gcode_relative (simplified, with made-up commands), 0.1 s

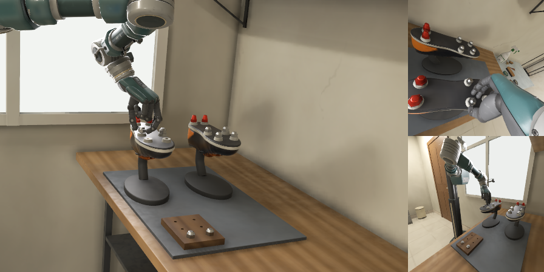R 438 -226 204, -1 1 -100, 54 -84 -2, 26, tips 15 27 125, 24 67 126, 6 67 125, -10 40 66, -21 39 59. Base. Camera -385 -1273 533, 69 68 -25, 72 -69 10

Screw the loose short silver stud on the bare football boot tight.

G91 G1 X-0.1 Y0.2 Z-0.3 A0.2 B0.0 C11.9 S25.5
